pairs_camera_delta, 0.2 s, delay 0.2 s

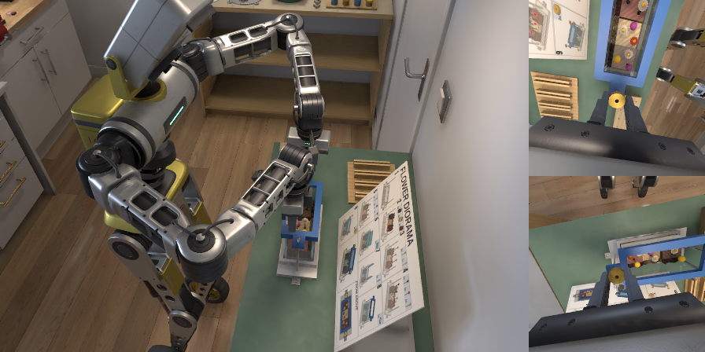R 69 114 1099, 2 71 71, 10 -70 70, 25. L 122 -28 1267, 2 71 71, -98 -12 15, 27. Base. Camera 1065, -2 -71 -71

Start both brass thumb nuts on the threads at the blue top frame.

R: position x=+14 y=+10 z=-6 rotation rx=-1.0 ry=-26.0 rz=-26.3 grip=-6 | L: position x=+0 y=+0 z=+0 grip=-10 | base forward=+0 left=+0 turn_left=+0.0
